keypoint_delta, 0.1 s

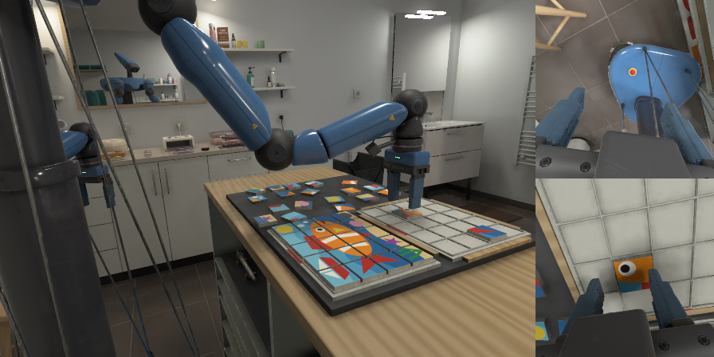R 320 253 703, 0 100 -1, 37 -1 -93, 56. L -573 291 931, 0 100 0, 97 0 -25, 94. Base. Camera 1172, -1 25 97, 100 6 0

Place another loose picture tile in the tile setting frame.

R488493532501500502501500502 L500500500 B500500500
